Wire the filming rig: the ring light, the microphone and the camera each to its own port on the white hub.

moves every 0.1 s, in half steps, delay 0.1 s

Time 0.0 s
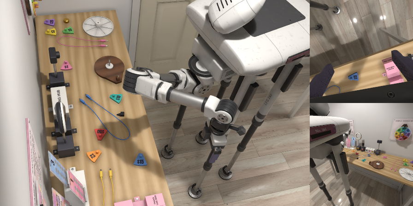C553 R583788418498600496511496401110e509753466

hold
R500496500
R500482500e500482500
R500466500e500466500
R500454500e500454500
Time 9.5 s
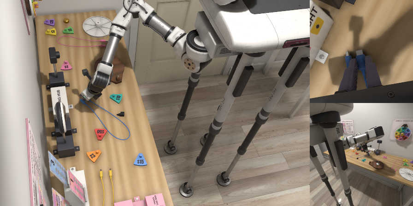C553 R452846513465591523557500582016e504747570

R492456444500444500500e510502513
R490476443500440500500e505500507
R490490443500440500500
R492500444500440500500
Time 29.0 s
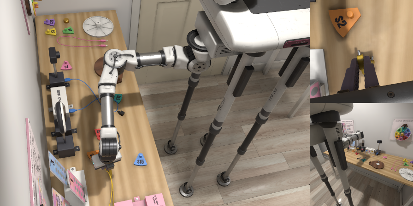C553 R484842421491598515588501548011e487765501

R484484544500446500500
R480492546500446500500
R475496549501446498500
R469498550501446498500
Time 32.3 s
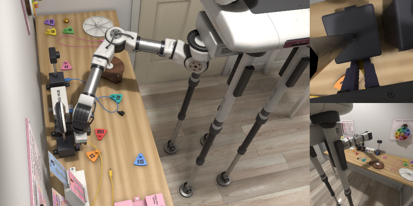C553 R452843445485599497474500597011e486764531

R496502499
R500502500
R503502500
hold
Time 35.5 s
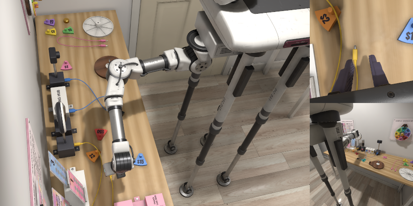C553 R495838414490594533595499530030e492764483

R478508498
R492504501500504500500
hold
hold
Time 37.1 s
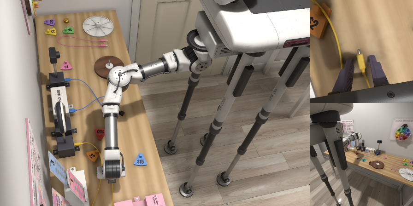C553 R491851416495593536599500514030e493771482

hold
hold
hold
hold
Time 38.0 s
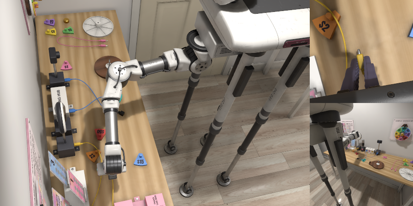C553 R490841417492593535598500521011e492766484

R494378511500476500500e502418523
R495376509500476500500e510406519
R494374508501476498500e514414517
R494376508501476498500e513432519
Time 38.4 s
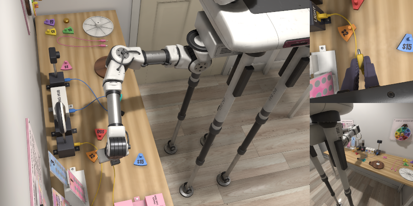C553 R489814418486594532592501538011e492749489

R494378508500476500500
R494378511500474500500
R490378518502472501500
R484384531502472501500
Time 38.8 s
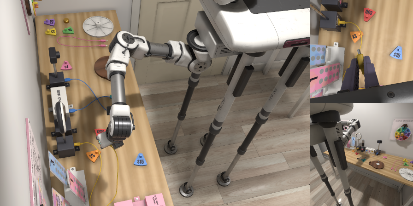C553 R487788420480594529583500555011e495735494

R475400555501468498500e503464562
R465418577501464498500e497476586
R455446595500464500500
R452470605500466500500
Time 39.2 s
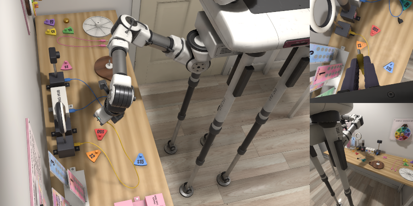C553 R481767433474593524567500574011e496726507

R452488611500468500500
R452498611501468498500
R451500613501468498500
R451502613500470500500
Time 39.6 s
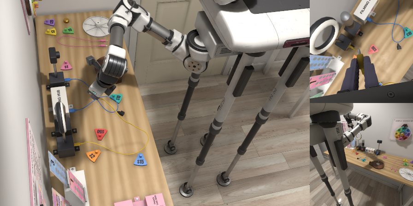C553 R470765457469593517547500588011e496726533

R452506611500470500500e534520616
R454516610500468500500
R456532604500468500500
R457554596500470500500
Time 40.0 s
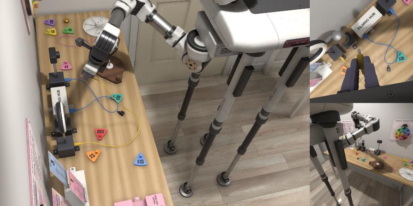C553 R459767481465593508525501597011e502732558

R462576583502472501500
R470592568500474500500
R475606552501478498500
R480614543500480500500
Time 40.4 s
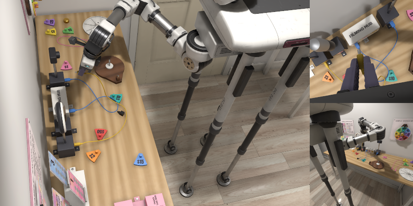C553 R451784497464593502505500600011e509746576

R483618536500482500500
R485616534500482500500
R483614533500482500500
R484612531500484500500
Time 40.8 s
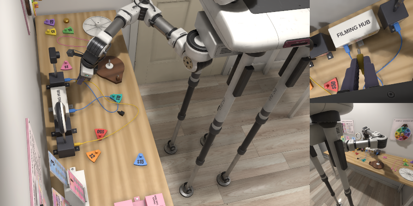C553 R447810505464593497491500600011e513761584

R486602530500486500500
R488592527499486502500e521558515
R488580524499488502500e518556510
R491568521500490500500
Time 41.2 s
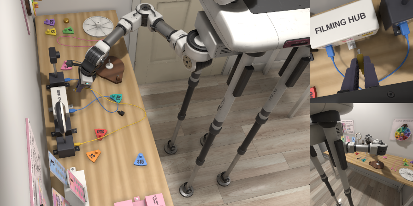C553 R444831511465593493480500598011e518773589

R493552518500492500500
R495540512500494500500
R496524507500496500500
R497510503
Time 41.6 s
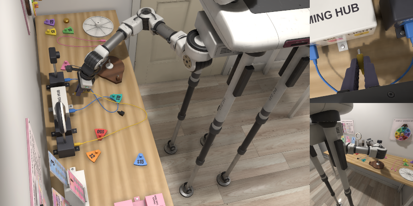C553 R442842514465593491475500597011e520780590

R500502500
hold
R500500500
hold
R497500500
R485500506
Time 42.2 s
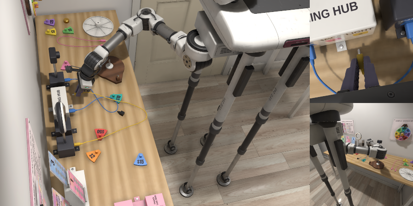C553 R442842515465593491475500597011e520780590

R473502511
R472502508
R477500499
R483498496
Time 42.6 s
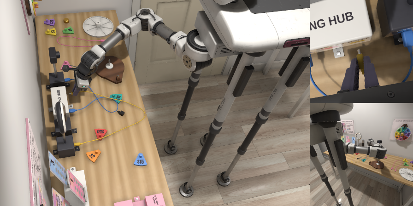C553 R438843516465593491475500597011e519780589

R484500497
R487500497
R487500497
R484500497
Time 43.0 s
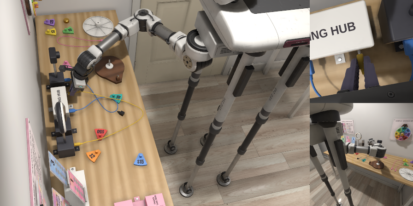C553 R435843515465593491474500597011e517780587

R480500496
R475500495
R477500496
R475500495
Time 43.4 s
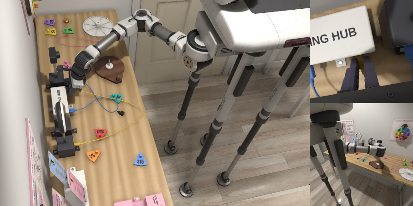C553 R433843515467594491475500597011e515780585

hold
hold
R486502499
R494502501
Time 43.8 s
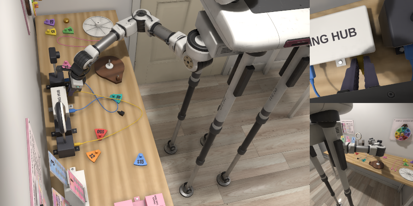C553 R433843515468594492475500597011e514779585

R500502500
R502500501
hold
hold
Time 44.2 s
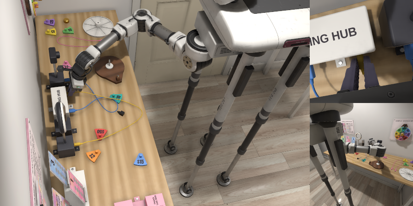C553 R433843515465593491475500597011e515780586

hold
R502500501500500500519
Re503506503
hold
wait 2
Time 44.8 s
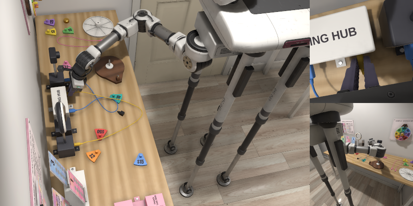C553 R433843515465593490474500597011e516781586

R501500498
hold
hold
hold
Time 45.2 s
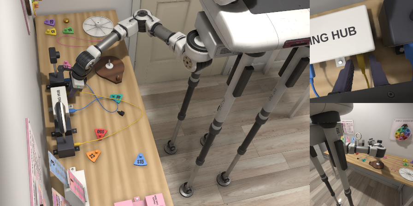C553 R433843515465593491475500597030e516780586

R512468505500510500500
R524440512500522500500
R524446530500536500500
R517472548500550500500e517490514
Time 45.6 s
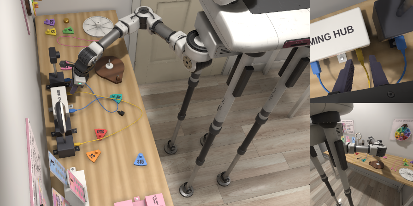C553 R436835516464593494485500599030e517777588

R513492560500558500500e518498515
R514500568500560500500e517502511
R513502573503558500500e517504511
R513502573502558501500
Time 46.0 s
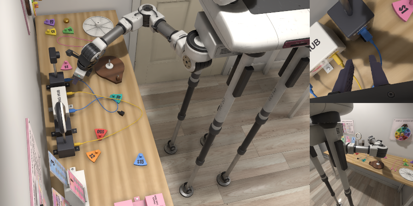C553 R439833530465593509527500596030e521776591

R515506572500558500500
R514502574500560500500
R514502574501560498500
R515502572501558498500
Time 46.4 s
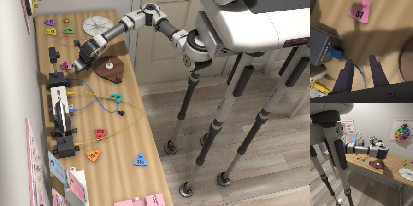C553 R442834546472593524566500576030e525776594

R517504571502558501500e511508506
R517502571502558501500e509510505
R515502570500558500500e507508504
R516502568500558500500e506506502
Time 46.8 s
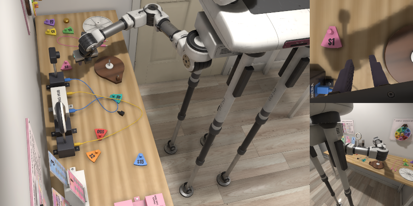C553 R445834561485593533591500541030e527777595

R518506569501558498500
R518504569501558498500e506484505
R516502568502558501500e502474504
R518502567502558501500e502466504
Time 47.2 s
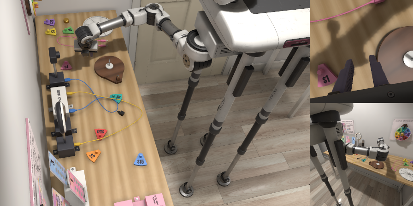C553 R448835576501593537600500498030e529777596

R516504565500558500500e499474502
R516502565501558498500e496474499
R516502565501558498500e494478498
R516502565500558500500
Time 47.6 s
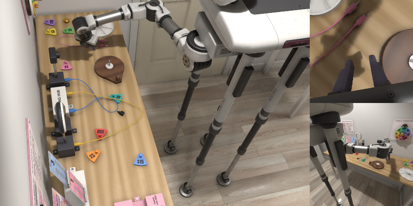C553 R452836591517593534590500456030e529771597

R515504564500558500500
R515504564500558500500
R514504561500558500500e491500495
R516504562501558498500e491492492
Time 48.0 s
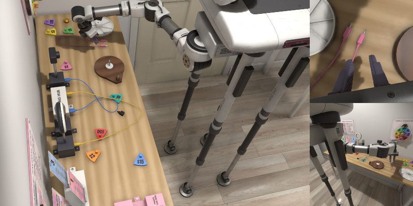C553 R455836604529593523563499422030e528771596

R514504561503558500500e486500491
R514508556503556500500e485510490
R515516541500552500500
R514520527500544500500
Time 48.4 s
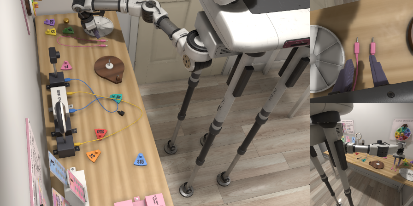C553 R458838617537592510525500403030e525771594

R508516512500526500500
hold
hold
hold
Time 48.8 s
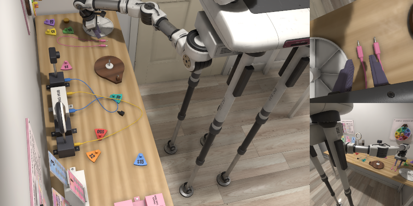C553 R459841619538592503509500400030e524774593

R509518502500500500500
R517536504500502500500
R519542505
R517536504
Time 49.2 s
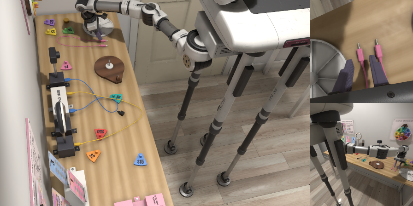C553 R461845620538593503508500400030e525776594

R513530503
R507522501
R506512499
hold
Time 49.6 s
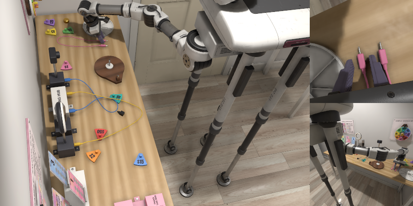C553 R464851620538593503508500400030e527779595

R500500500
R498500499500502500470
hold
hold
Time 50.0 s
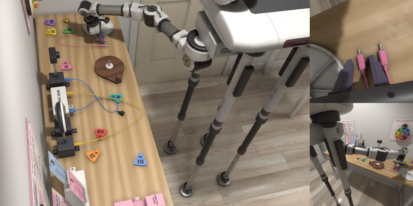C553 R464851620538593503507500400030e528779596

hold
hold
hold
hold
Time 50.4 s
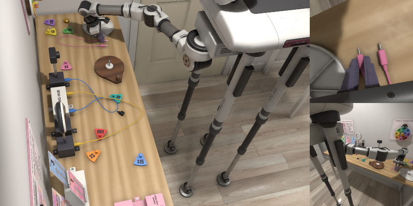C553 R464851620538593503507500400011e528779596

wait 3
R499468492500476500500
R498438483500454500500
R496424476500444500500
R494430469500444500500
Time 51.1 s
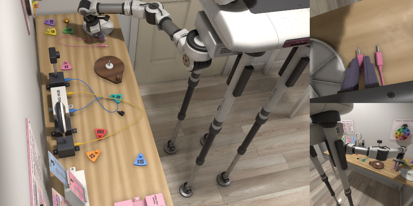C553 R464845618537593509524500403011e530774598

R492442460500442500500
R491456451500442500500
R490472440498442499500
R489486431498442499500
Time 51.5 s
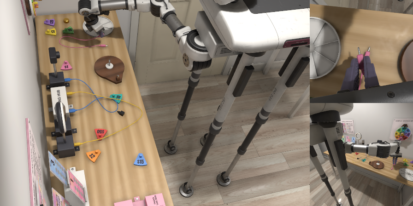C553 R462832610529593524562501422011e535765600

R488496423500444500500
R487498419500444500500e498494499
R485500418500442500500
R484502416498442499500
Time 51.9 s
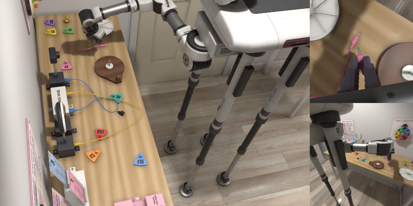C553 R460830594517592534589501455011e536761600

R486500416498442499500
R485500415500442500500
R485500415500444500500
R485500415498444499500
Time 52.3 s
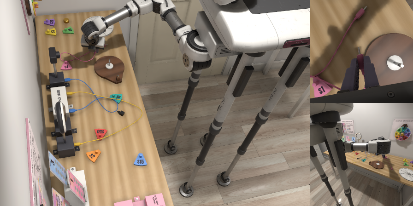C553 R457830576501592539600500497011e533759599

R485500415497442500500
R483500414499442502500e481500489
R485500415500442500500e476502485
R485502412500442500500e474500484
